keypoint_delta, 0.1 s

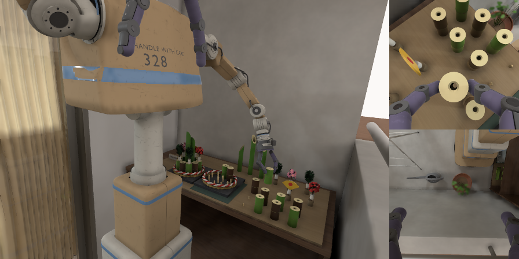R -34 -36 310, 0 100 0, 59 0 81, 126, tips 0 -74 146, 0 74 147. L 385 411 954, 15 88 -45, -96 1 -30, 29, tips 0 23 145, 0 -23 146. Base. Camera 560, 1 23 97, 100 -5 0

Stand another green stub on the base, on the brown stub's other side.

R500500500500500500500500500 L474483518497499504471500487t500492498i500511496 B500500500
